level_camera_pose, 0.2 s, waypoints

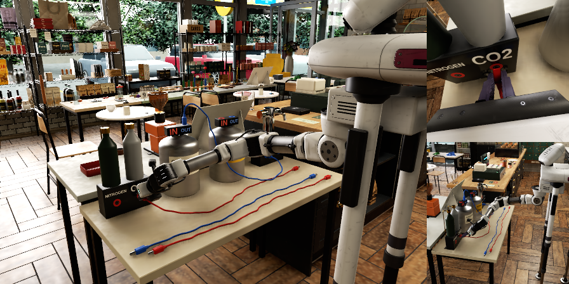R -275 552 1117, -49 64 59, 78 1 63, 16. Base. Camera 614, 0 29 96, 100 1 0
R431638529451564559578501563016 B500500500

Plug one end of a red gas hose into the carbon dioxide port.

R429638532450564559577501563000
